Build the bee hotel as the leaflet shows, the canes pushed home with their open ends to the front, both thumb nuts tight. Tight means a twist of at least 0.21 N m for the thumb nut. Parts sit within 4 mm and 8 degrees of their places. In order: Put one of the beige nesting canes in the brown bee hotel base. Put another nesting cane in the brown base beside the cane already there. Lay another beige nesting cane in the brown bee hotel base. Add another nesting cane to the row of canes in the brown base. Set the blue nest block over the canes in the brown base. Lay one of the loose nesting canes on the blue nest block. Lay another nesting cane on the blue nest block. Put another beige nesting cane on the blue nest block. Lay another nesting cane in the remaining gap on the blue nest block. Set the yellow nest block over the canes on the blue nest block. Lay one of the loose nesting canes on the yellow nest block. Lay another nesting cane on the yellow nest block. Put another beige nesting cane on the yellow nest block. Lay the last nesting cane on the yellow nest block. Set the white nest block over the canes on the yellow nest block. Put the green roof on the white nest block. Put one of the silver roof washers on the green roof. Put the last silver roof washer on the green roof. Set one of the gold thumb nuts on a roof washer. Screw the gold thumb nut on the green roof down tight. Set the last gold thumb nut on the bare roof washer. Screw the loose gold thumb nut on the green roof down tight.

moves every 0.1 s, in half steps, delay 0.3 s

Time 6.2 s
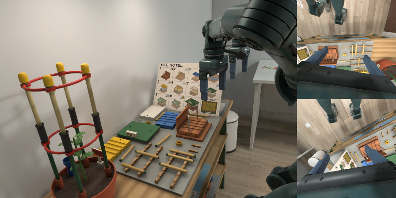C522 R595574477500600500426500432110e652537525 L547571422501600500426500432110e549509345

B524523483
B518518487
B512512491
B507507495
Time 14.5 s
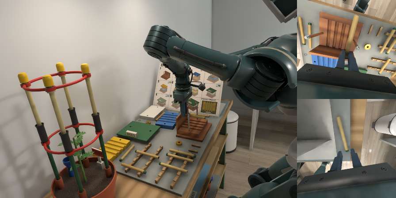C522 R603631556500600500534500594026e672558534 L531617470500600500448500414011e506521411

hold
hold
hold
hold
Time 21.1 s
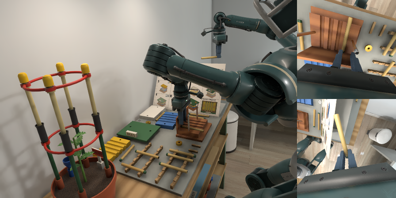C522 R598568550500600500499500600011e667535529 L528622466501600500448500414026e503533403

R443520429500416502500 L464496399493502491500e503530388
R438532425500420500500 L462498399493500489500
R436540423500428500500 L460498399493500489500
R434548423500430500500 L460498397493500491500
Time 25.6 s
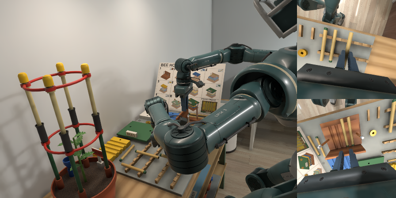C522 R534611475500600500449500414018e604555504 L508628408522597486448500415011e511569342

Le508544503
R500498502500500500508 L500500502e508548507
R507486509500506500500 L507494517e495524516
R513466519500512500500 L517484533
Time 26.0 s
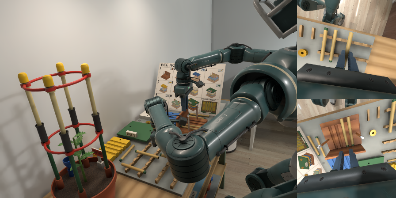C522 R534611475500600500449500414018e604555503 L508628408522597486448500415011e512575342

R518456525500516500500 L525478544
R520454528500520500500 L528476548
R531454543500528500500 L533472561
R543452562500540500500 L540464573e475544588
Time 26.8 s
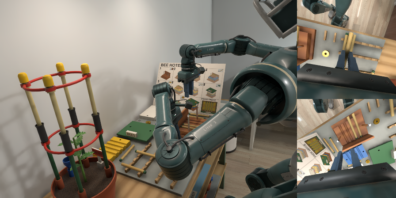C522 R543596488500600501426500433026e612547511 L518620426522596486448499415011e506590360

R556450577500550498500 L549458588e486476605
R556450577498550498500 L549458588e494474606
R556448579500550500500 L550458586502498500500e504474605
R556448579500550500500 L550458586e512472603
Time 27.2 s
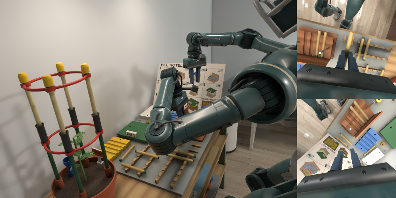C522 R554586504499600500407499464026e626542520 L528611445522596485448499415011e500586382

R556450579500548500500 L549464588e517466598
R554454578500550500500 L549472588e521458592
R554460580498554500500 L539504567e519480562
R556470585496562502500 L525538542e512502527
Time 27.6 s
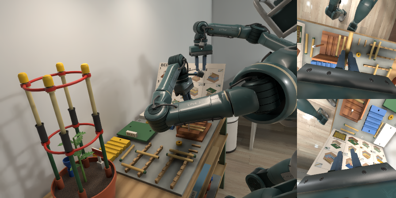C522 R566575521500600500400500500026e638537525 L538602464522596486448499414011e500580405

R553484586494568504500 L511542519e504508504
R551494590491572507500 L502520506
R551500592491576507500
R547506592491576507500
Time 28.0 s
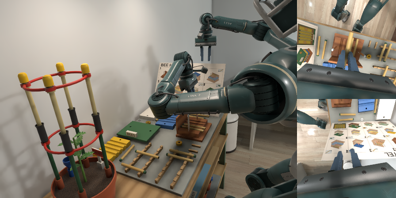C522 R577567538498600498409499541026e648534527 L545605476522596486449499414011e504576419

R531522587491578513500
R510540577492578521500
R483562563496578530500
R462578551499574534500
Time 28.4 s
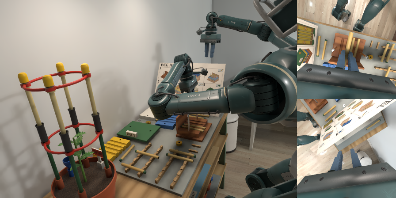C522 R587567558490599494444499583026e656536529 L545606476522597487449500414011e504576419

R448586544501572536500e535544511
R445586540501570538500
R441584536501560536500 L500500500
R437582533504550532500
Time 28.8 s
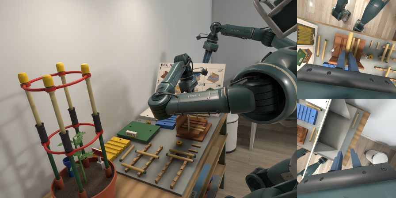C522 R583581570467594503498496600026e664545532 L545606476522597487449500414011e504576419

R430580527506534527500
R424578522510520521500
R424574522511512519500
R422574520511510517500
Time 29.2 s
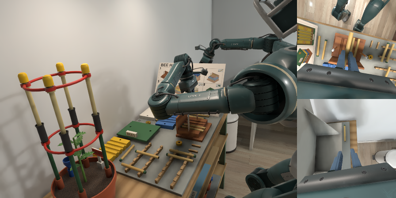C522 R570599578450584521539500592026e666553534 L545606476522597487449500414011e504576419

R429568517511508515500
R437556513509506513500
R457536509505504510500
hold
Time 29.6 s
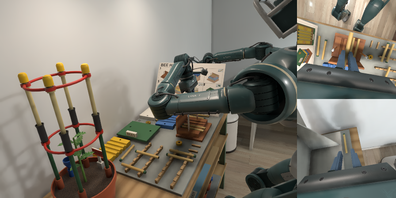C522 R555615583442575532548500588026e656563534 L545606476522597486449500414011e504576419

hold
hold
hold
hold
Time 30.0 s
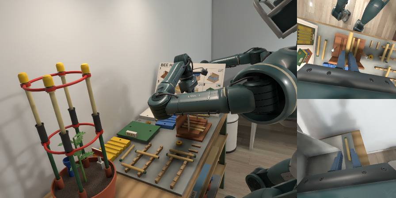C522 R548621584439571535551501586026e648569532 L545606476522597486449500414011e504576419

R500530498502500500494 L500532498e495496490
R498558498 L498564498e490494479
R498568498 L496582498500502500500e492502479
R500552500 L496580498e495516482
R500542500 L498572498
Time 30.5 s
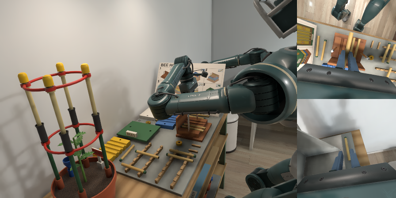C522 R548625584439570536551500586019e648569532 L545611476522597486449500414011e503576418

R500536500 L498556500
R500524500 L496536500
R500514500500500498480 L496520502
L494510504
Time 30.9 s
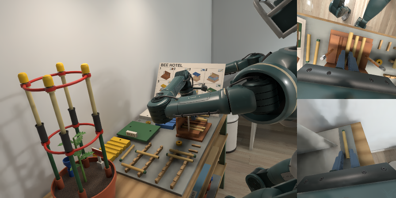C522 R547636584439570536551500586020e645575531 L544626476522597486448500415011e502579415

L494506506
hold
L498500502500500500510
L498500502500500500507
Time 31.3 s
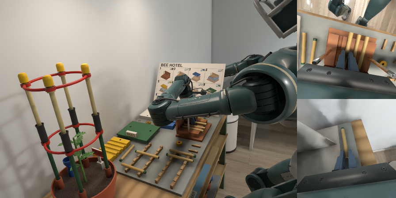C522 R547638584439571536550500586011e644577530 L543631476522597486448500415011e503581414

hold
hold
hold
hold
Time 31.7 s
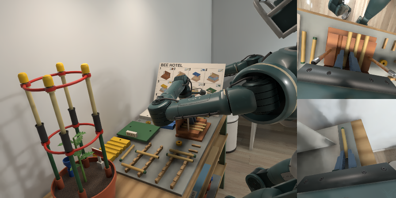C522 R547638584439571536550500586011e644577530 L543631476522597486448500414018e503581415

hold
R502468500 L500470500
R504430500 L498438502
R510400499500500502500 L489418507
R523398494e541440515 L479420516500500502540
R539402493e559440513 L459440539505496508540
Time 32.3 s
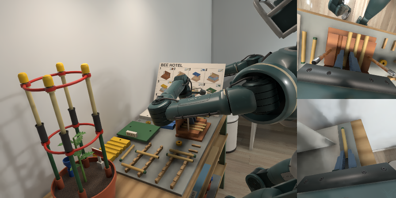C522 R548637584439571536551500586011e645576530 L543629476522597486448500415018e503580415

R553406490e567446509 L442464556509494517540
R557410488 L429488565511494519539
R555408486 L426502569511494519500
R554406482 L424510568511494519500
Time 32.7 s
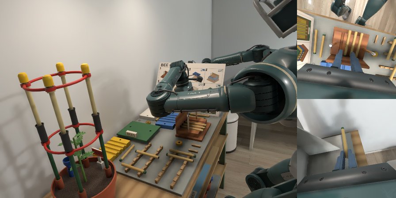C522 R552615583439570536551500586011e654564533 L538613481520597488449500414029e502572418

R550404480 L429514567511494517500
R544404475 L444528552509496513500
R540404473 L463540533505498508500
R537404467e537460487 L483532515504500506500
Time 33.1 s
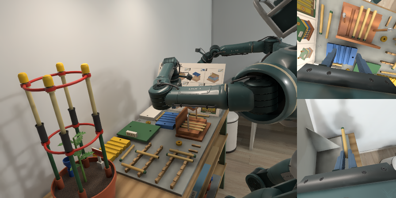C522 R564596580439570536551500586011e668555534 L523612494507600495453499412065e505569424

R531410456
R521430431 L500502500
R511454413498500500500
R498480400
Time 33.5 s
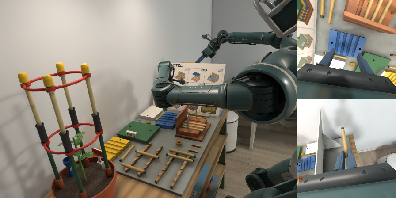C522 R573576575439570536551500586011e678548532 L514618502501600499455500411068e507570428

R490496393
R488504391e498480494
R488508393
R486520395
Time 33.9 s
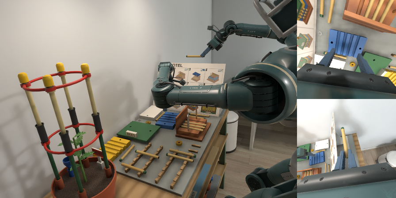C522 R577565558439570536551500586011e683542529 L514619502500600500455500411068e507570427

R486532401
R485548407
R485558411
R483566412e447494506
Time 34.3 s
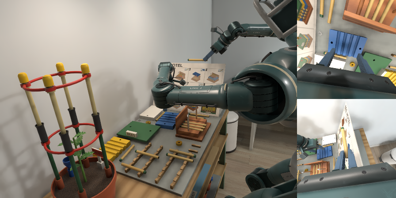C522 R574567535439570536551500586011e681539528 L514619502500600500455500411068e507570427

R483566414
R485566415
R485566415
R483566414
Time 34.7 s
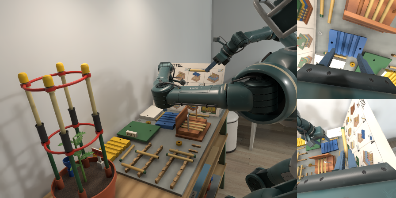C522 R572579516439571536551500586011e672538530 L514619502500600500455500411068e507570427

R481564414
R473558414e383518477
R465550413e380516467
R462540421e391514457
